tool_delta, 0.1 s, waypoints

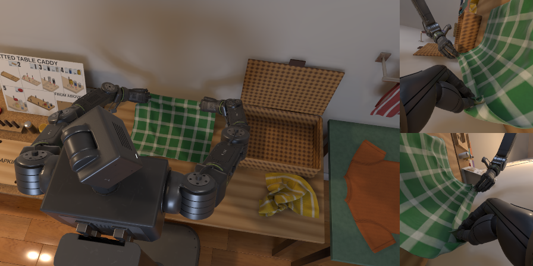R 32 1293 791, -13 81 58, -98 -17 2, 0, tips 14 32 105, 17 43 106, 7 42 106, -10 38 102, -23 40 92. L -238 1292 831, 29 80 52, -95 18 26, 0, tips 10 -32 105, 17 -40 105, 2 -41 106, -11 -38 102, -24 -40 92. Base. Camera 1420, 1 89 45, 100 -1 0

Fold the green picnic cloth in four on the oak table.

R498500502501499500500t503529485i499485493m497492496r500500500l500501500 L498501503499499500500t507472487i499514494m502508496r500499500l500499500 B500500500
